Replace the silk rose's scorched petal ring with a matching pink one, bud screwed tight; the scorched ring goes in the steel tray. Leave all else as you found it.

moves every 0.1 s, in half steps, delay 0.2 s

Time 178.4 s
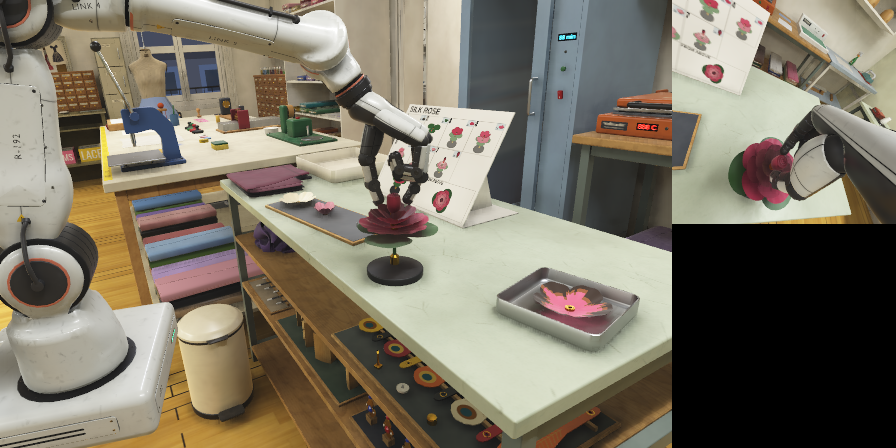C520 R521555449495600501598504519018t521539677i521594678m509562605r486557593l470556585e396474404

R501498498505452497500
R500498500505450497500
R498496499505448497500
R500498500507444498500
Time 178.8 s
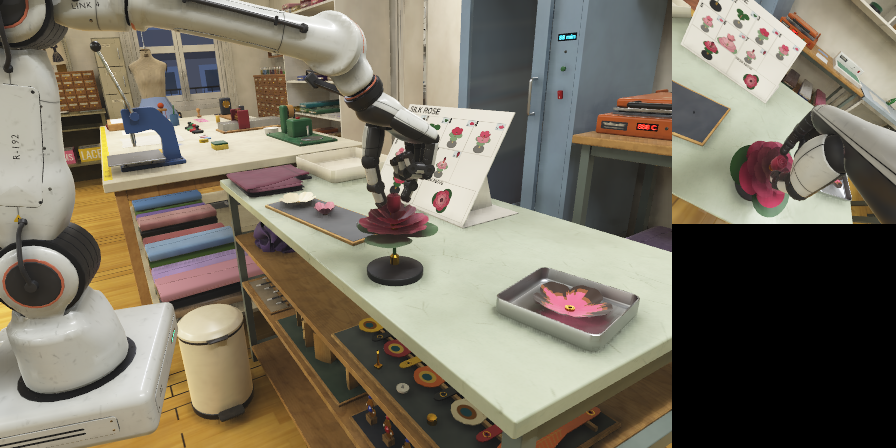C520 R521555449496600501586503551018t521539677i521594678m509562605r486557593l470556585e398474403

R500498500506442500500
R501498498504436499500
R498498499504428499500
R498498499506422500500
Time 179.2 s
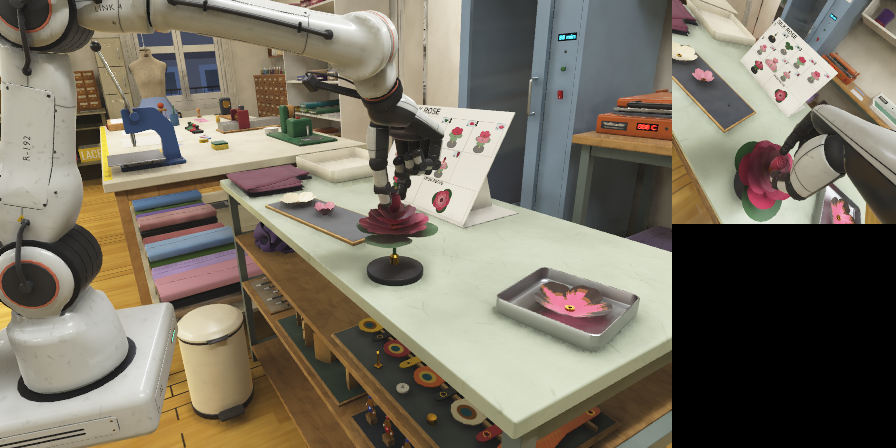C520 R521555449497600502557500582018t521539677i521594678m509562605r486557593l470556585e406475403

R498498499506418502500
R499500497504416501500
R501500498504418501500
R500500500504422501500t500505500i500496500
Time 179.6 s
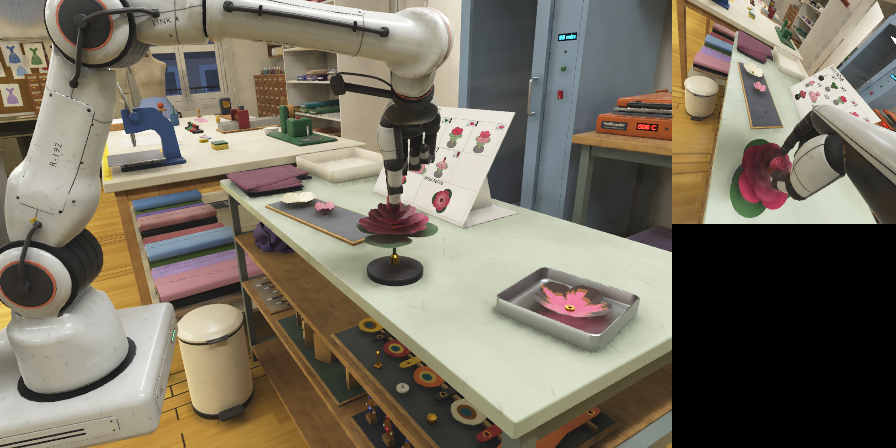C520 R521555449498600502492498600018t521539677i521594678m509562605r486557593l470556585e428484404

R497500501503434503500i500495500
R497500501501448504500t500505500i500495500
R497500501499468504500t500505500i500495500
R497500501499486504500t500505500i501495500
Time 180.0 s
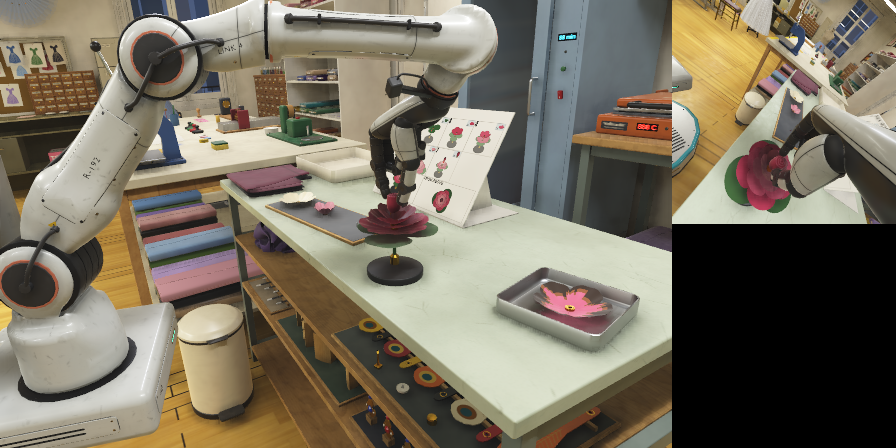C520 R521555449498600503444496583011t521543677i522590678m509562605r486557593l470556585e443495408

Rt500499500i501495500
R498502499499508502500t500504499i500497499
R496502499499526502500t501508498i501494498m500500497r500500498l500500498
R497500497497544501500t501513497i501492497m500499495r500500496l501500496
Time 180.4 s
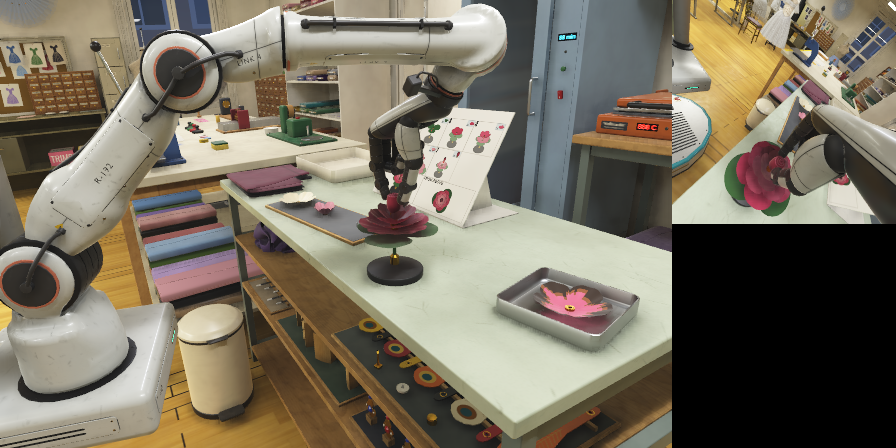C520 R521555449496600503441495581009t521543677i522586678m509562605r486557593l470556585e445496408

R499500497497562501500m500500495r500500496l501501496
R498500499497576501500t503512497m500500495r500500496l501501496
R496500499498586499500t503511497m500500495r500500496l501501496
R496500499498588499500i501492498m500500496r500501496
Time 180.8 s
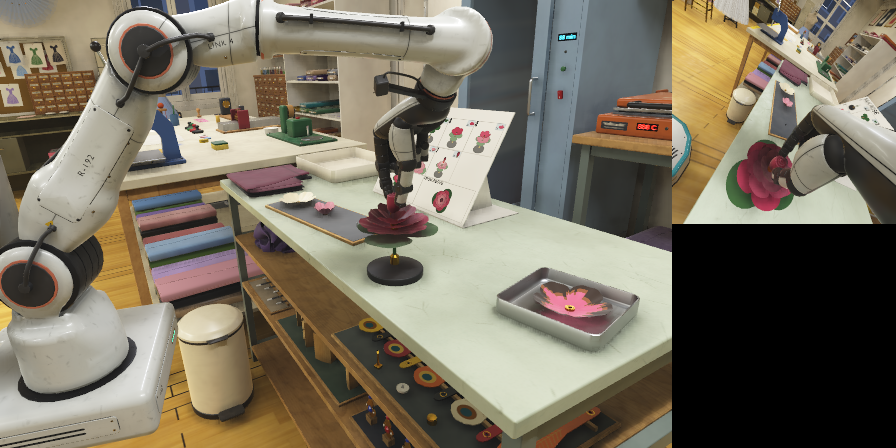C520 R521555449495600502481497598008t520545677i522586678m509562600r486557589l470557580e433487405

R496500499498584499500m500500496r500501496l500501497
R496500501496580499500m500500496r500501496l500501497
R496500501497576497500m500500496r500501496l500501497
R494500500497572497500t504511497m500500496r499501497l500501497
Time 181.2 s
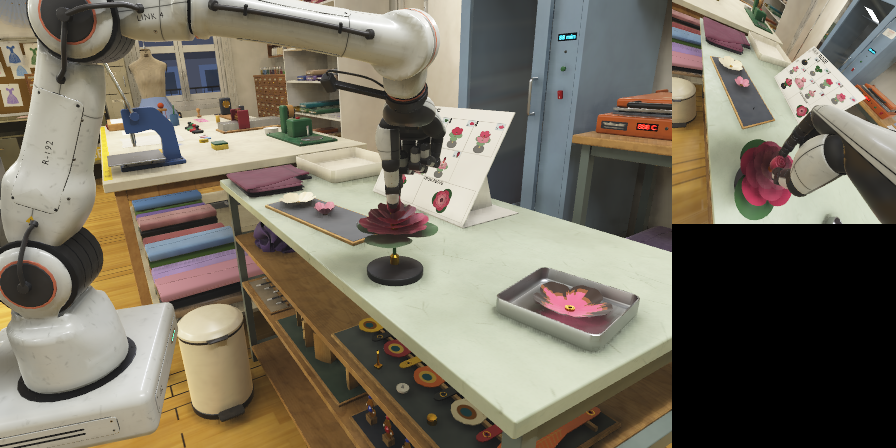C520 R521555449494600502543500590008t520545677i522586678m510562594r486558584l470558576e414478403

R494500500496564499500
R496502501496558499500m499502498r499502498l500501498
R496502501496554499500
R496502501496550501500
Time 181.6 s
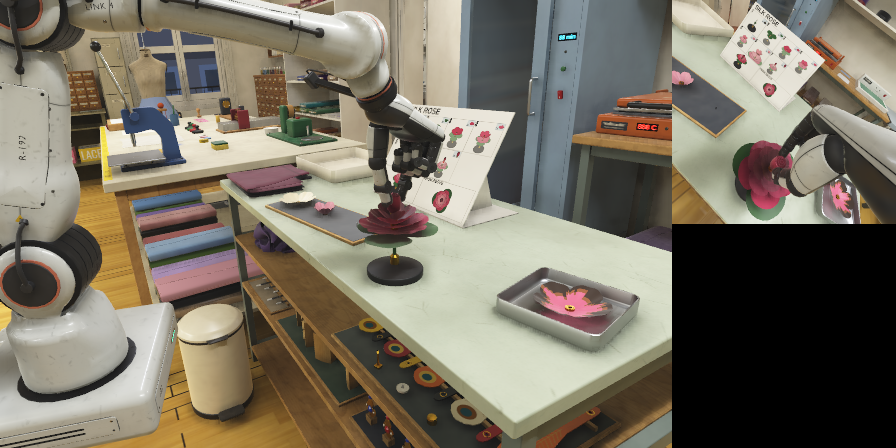C520 R521555449495600503581502558008t520545677i522586678m510563590r486559580l469559573e401474403

R496502501496550501500
R496502501496548501500
R496502501496550501500
R496502501495552503500
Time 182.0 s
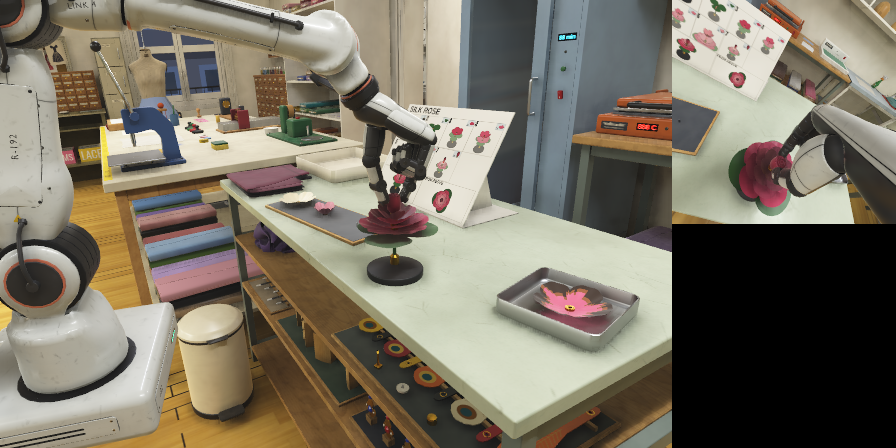C520 R521555449496600504596503529009t520545677i522586678m509564589r485560580l469559572e396474403

R496502501495556503500
R497502501495564503500
R497502501492576504500
R497502501492582504500
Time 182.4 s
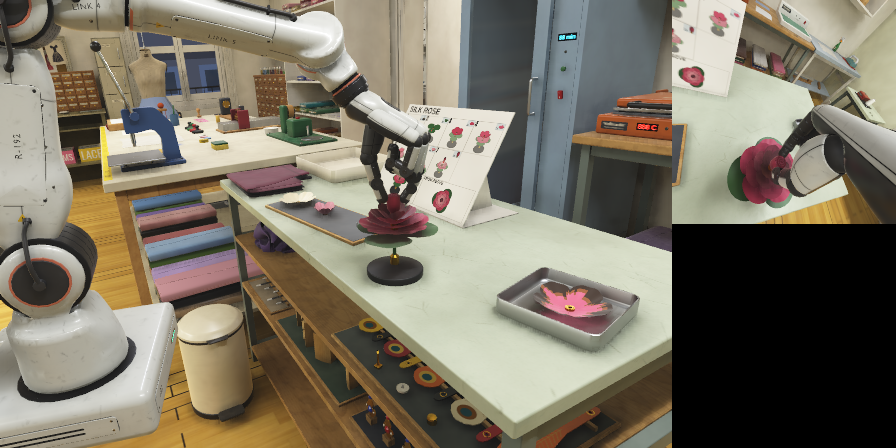C520 R521555449496600504598504481009t520545676i522586678m509564589r485560580l469559572e397474405

R497502501492584504500t505511498r500501499
R497502501494588504500
R500502500494590506500
R500502500494586506500
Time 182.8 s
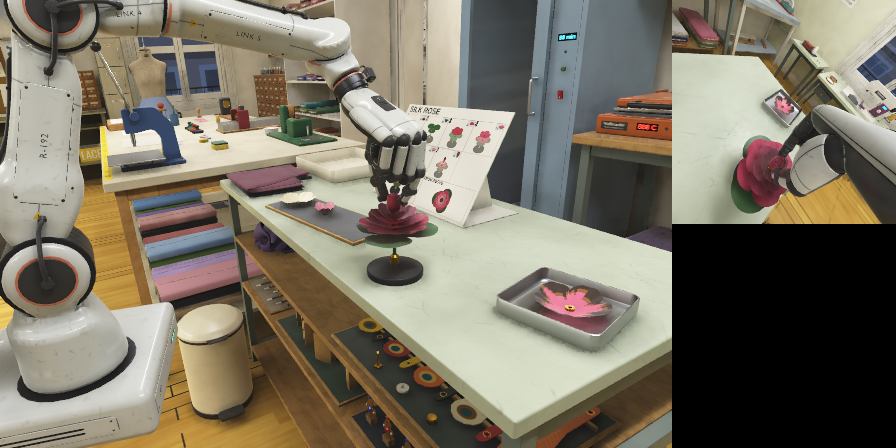C520 R521555449498600504567505426009t520545677i522586678m509564589r486561579l469560572e409477414

R499502502494576506500t503506499i500496499
R498502499496558505500t501500500i500501500
R498502499499538504500t501499500
R496502499499520504500t501498500i500501500
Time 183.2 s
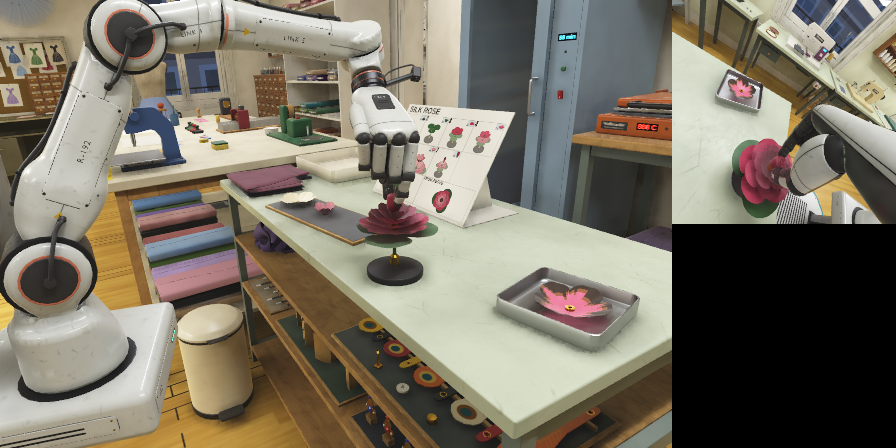C520 R521555449498600503517503402010t520545677i522587678m509564589r486561579l469560572e424486424

Rt500498500i499502500
R499500497499502502500t500497500
Rt500495500i499505500m500498504r500498505l501498505
Rt501497500m500499505l500498504
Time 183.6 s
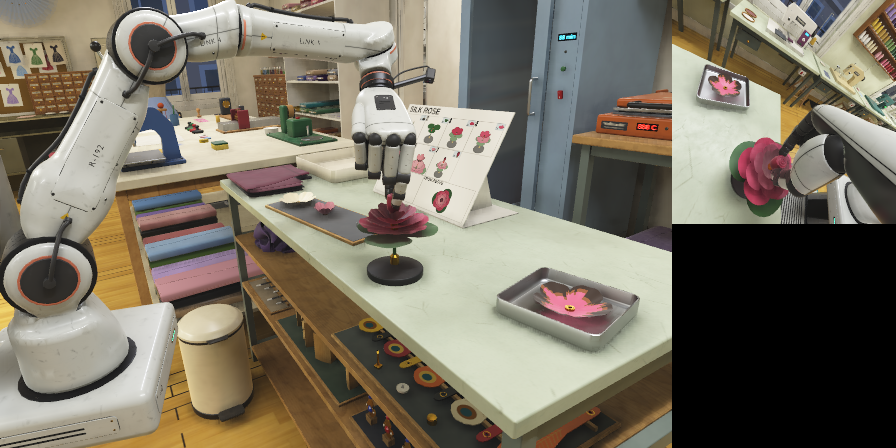C520 R521555449496600503508503400014t520542677i522590678m509564589r486561579l469560572e427488426

Ri500503500m500498510r500498510l501497508
Rm500500507r500499507l500499505
R499490497m500500504r500500505l500500504
R499476497m500500503r500500503l501500502
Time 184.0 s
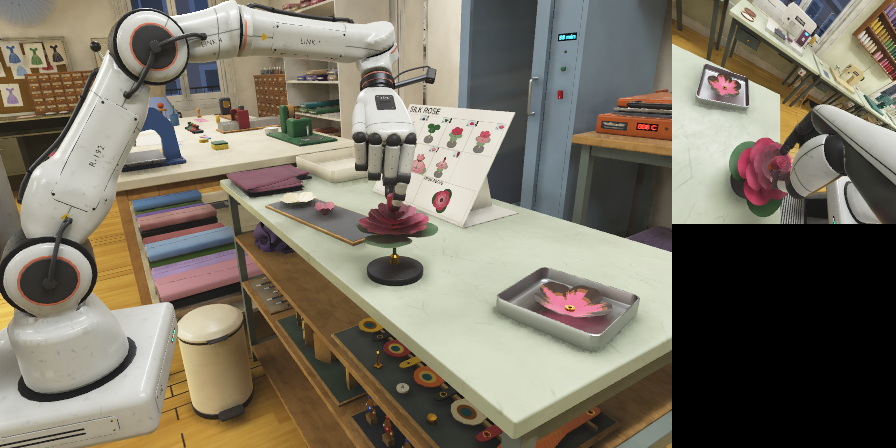C520 R521555449496600503508503400018t521539677i522595678m509562599r486558589l469556580e428488426

R496464499500496500500t500496500i499504500m500500503r500500503l501500502
R494460498496488499500m500500503l501500502
R490456497492478498500i500503500m500500503r500499502l500500502
R482454496490470497500t500493500i500506500m500500503l500499502
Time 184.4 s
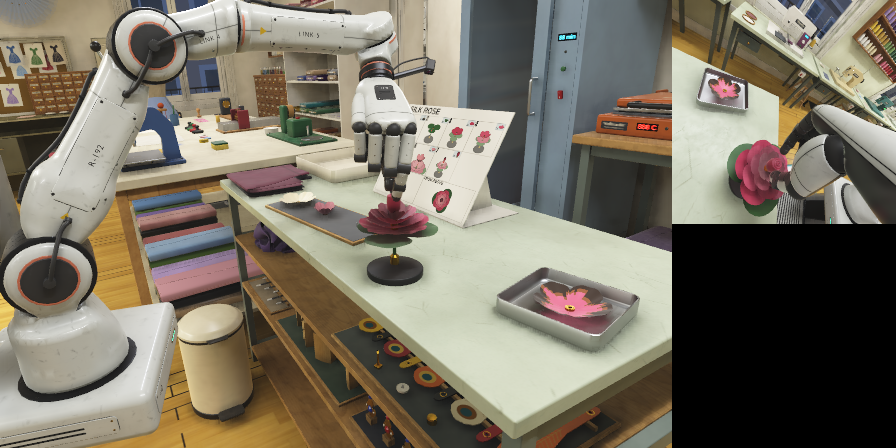C520 R521549449496600501512502401022t521536677i521598678m509562602r486558593l470556583e426487425

R477454494489466496500t500497500i500503500
R473458491489464494500t501493500i500507500
R470464490489464494500t501498500i500501500l501500500
R466468489490466492500t500493500i500506500
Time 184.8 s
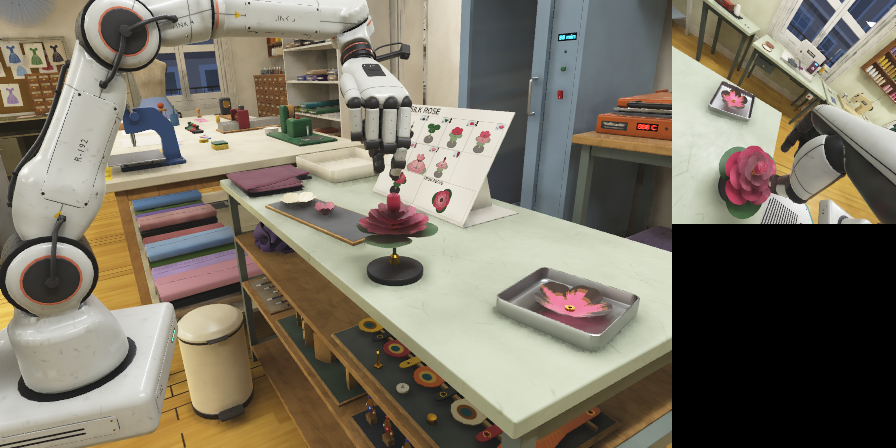C520 R517540448499600494533494406029t521532677i521602678m509562605r486557594l469555585e419483423

R464470488490464492500t500498500i500501500
R464474488492466493500t500493500i500507500
R462476488492466491500t500498500i500502500
R459478484492464491500t500493499i500507499
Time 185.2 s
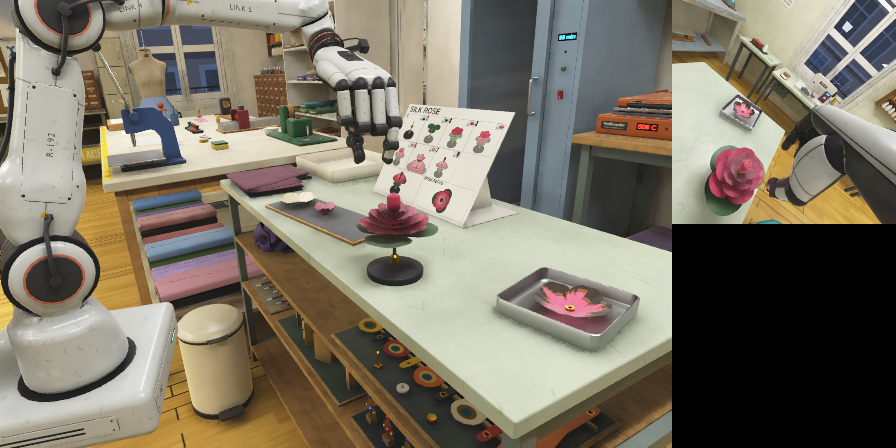C520 R510533445508599486560484421038t521526677i522607679m509562605r486557594l470556584e400475412

R455482483493464489500t500490499i500510499
R453484483493466489500t500488500i500512500
R451488482495468490500
R453494483497470491500
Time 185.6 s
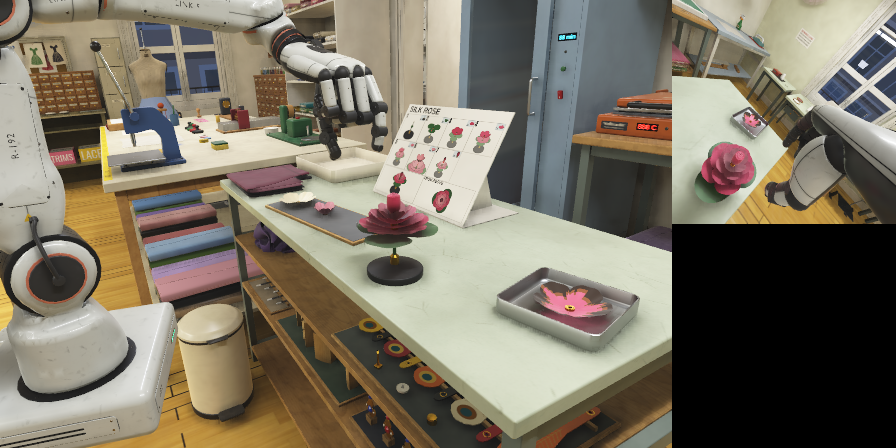C520 R501529442520597483577474442055t521515676i521619678m509562605r486557594l470556584e383473398

R461502485498476493500
R474506489499484496500
R485510493501492498500
R495508496500496500500
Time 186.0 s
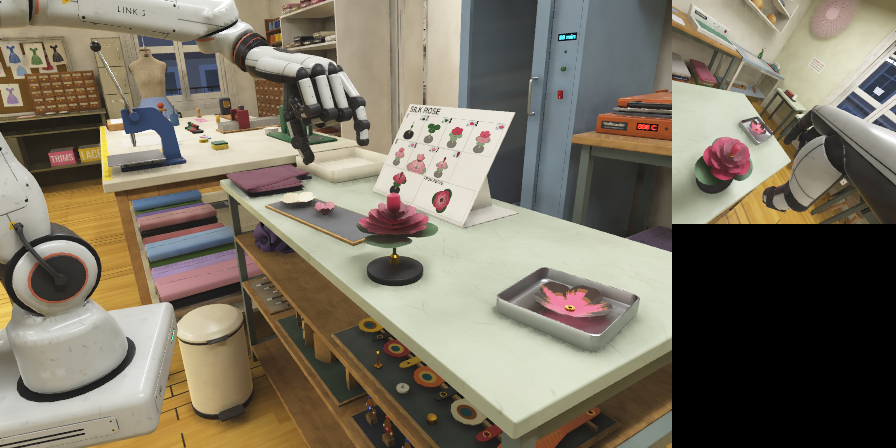C520 R493529439529595486585468458060t521511677i521622678m509562605r486557594l470556584e371475385

R499504497
hold
hold
hold
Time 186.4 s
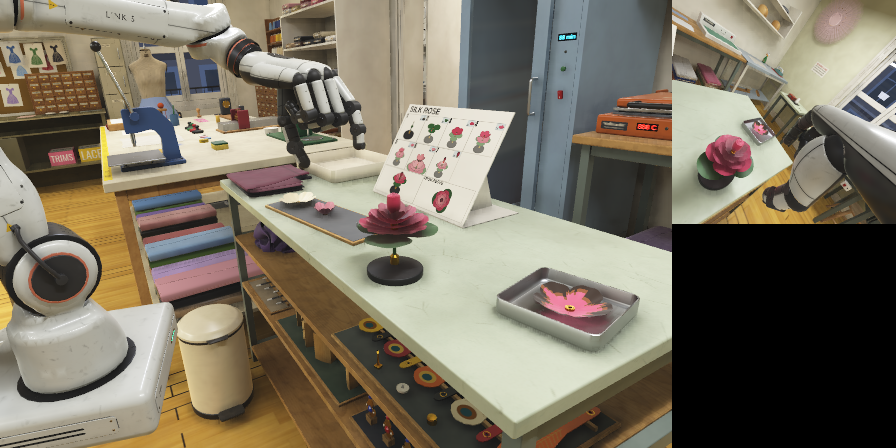C520 R492530439529595486586468460060t521511677i521622678m509562605r486557594l470556584e369476384

R500500500
hold
hold
R501500498
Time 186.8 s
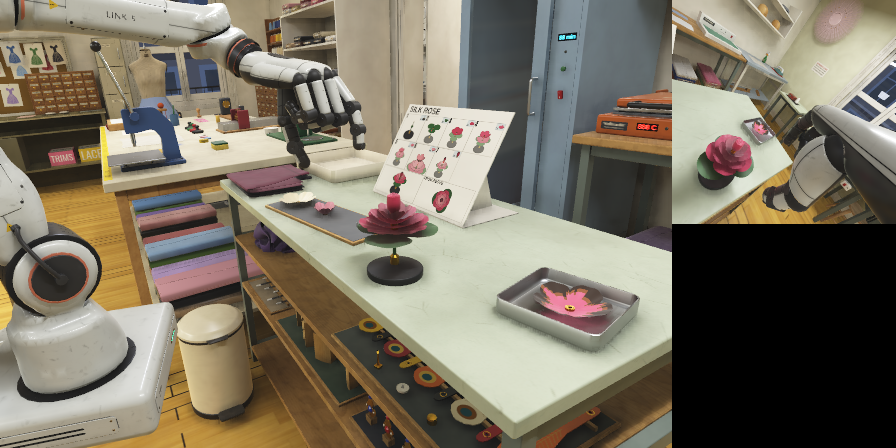C520 R492530439529595486586468459060t521511677i521622678m509562605r486557594l470556584e369476384

hold
hold
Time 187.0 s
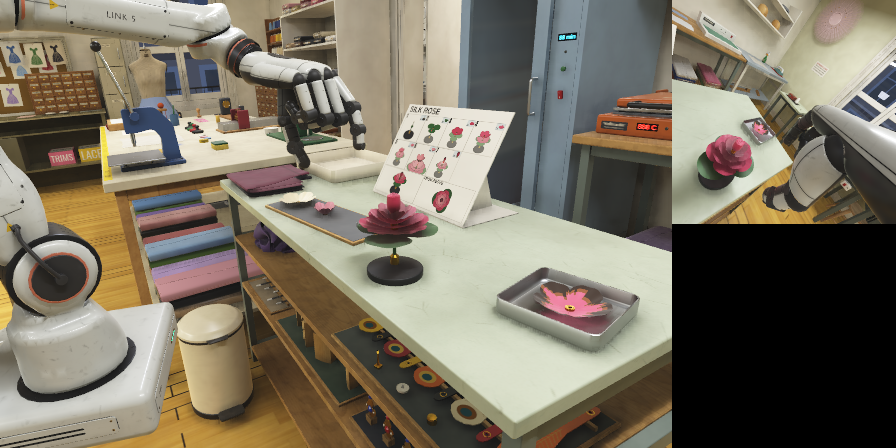C520 R492530439529595486586468459060t521511677i521622678m509562605r486557594l470556584e369476384

hold
R500500500
done
